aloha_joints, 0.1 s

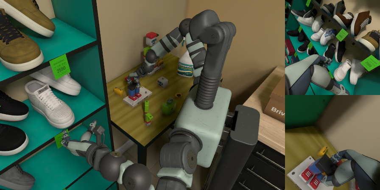R joints 141 41 19 119 40 19 -10, 497 -314 115, 0 1 -100, 95 -32 0, 46, tips 13 10 104, 20 69 106, 5 69 105, -8 33 55. L joints 147 104 100 139 72 -13 41, 375 304 436, 55 -82 -12, -77 -56 30, 81, tips 13 10 103, 18 -89 104, 3 -89 105, -11 -90 102. Torso joints 818. Base. Camera 8 647 986, 31 -68 -66, -91 -42 1
[2.568, 1.811, 1.738, 2.420, 1.259, -0.229, 0.710, 1.00, 0.013, 0.010, 0.103, 0.018, -0.089, 0.104, 0.003, -0.089, 0.105, -0.011, -0.090, 0.102, 2.453, 0.721, 0.336, 2.082, 0.693, 0.340, -0.169, 0.57, 0.013, 0.010, 0.104, 0.020, 0.069, 0.106, 0.005, 0.069, 0.105, -0.008, 0.033, 0.055, 0.818, 0.000, 0.000, 0.000]

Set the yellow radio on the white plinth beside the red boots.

[2.568, 1.811, 1.738, 2.420, 1.259, -0.229, 0.710, 1.00, 0.013, 0.010, 0.103, 0.018, -0.089, 0.104, 0.003, -0.089, 0.105, -0.011, -0.090, 0.102, 2.461, 0.720, 0.336, 2.085, 0.698, 0.335, -0.166, 0.62, 0.013, 0.006, 0.104, 0.020, 0.073, 0.106, 0.005, 0.073, 0.105, -0.008, 0.033, 0.056, 0.818, 0.000, 0.000, 0.000]
